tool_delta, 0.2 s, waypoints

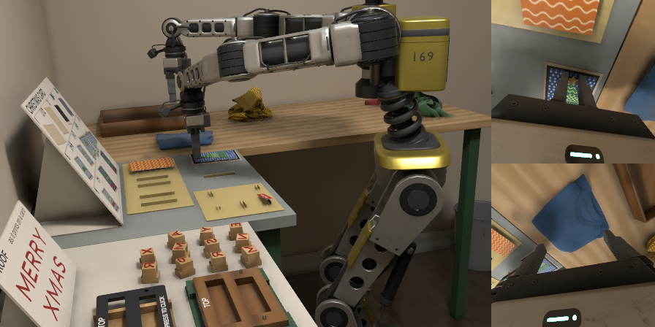R -226 271 1638, 1 100 0, 19 0 98, 110. L -159 403 1414, 1 100 0, -19 0 98, 19. Base. Camera 419, -1 30 95, 100 5 0

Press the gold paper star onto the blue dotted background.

R500500500 L500500500500500500515 B500500500
